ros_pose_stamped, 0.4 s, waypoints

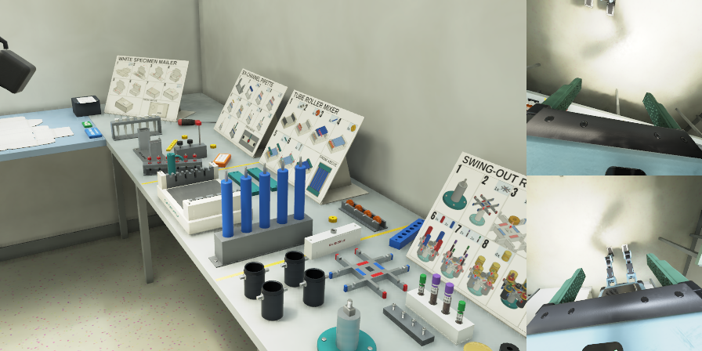R 431 -40 1303, 0 0 -100, 0 -100 0, 110. L 454 266 1248, 0 0 -100, 0 100 0, 110. Base. Camera 451 -470 1508, 52 77 -38, 83 -56 0
right_pose: {position: {x: 0.4306, y: -0.0404, z: 1.3032}, orientation: {x: -1.000, y: 0.000, z: 0.001, w: 0.001}}
right_gripper: {position: 0.1100}
left_pose: {position: {x: 0.4539, y: 0.2659, z: 1.2476}, orientation: {x: 0.001, y: -1.000, z: 0.000, w: 0.001}}
left_gripper: {position: 0.1100}
base: {forward: 0.0000, left: 0.0000, turn_left: 0.000}

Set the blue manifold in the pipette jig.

right_pose: {position: {x: 0.4301, y: -0.0402, z: 1.3036}, orientation: {x: -1.000, y: 0.000, z: 0.001, w: 0.001}}
left_pose: {position: {x: 0.4536, y: 0.2663, z: 1.2483}, orientation: {x: 0.001, y: -1.000, z: 0.001, w: 0.001}}
base: {forward: 0.0195, left: 0.0256, turn_left: -0.030}
